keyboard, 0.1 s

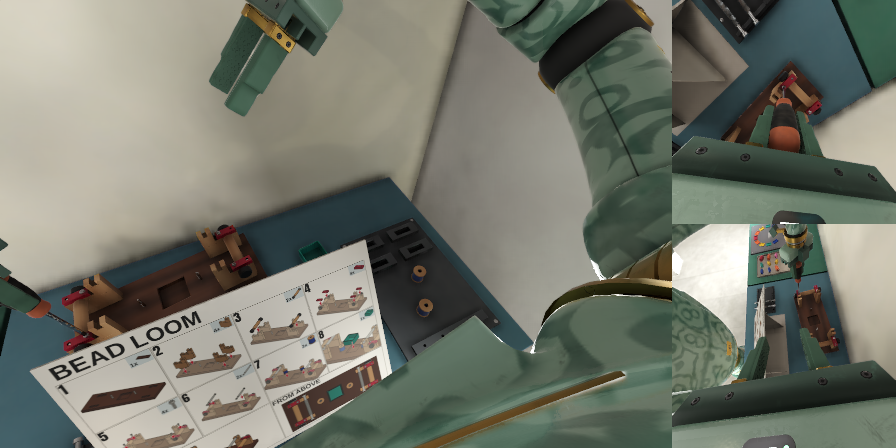R -106 144 297, -61 70 -36, -51 0 86, 44. L -446 383 184, 0 100 0, -89 0 45, 29. Base. Head -31 50. Camera 613, 0 77 64, 100 0 0

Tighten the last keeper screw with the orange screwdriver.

L> a1 r2 q6 x10
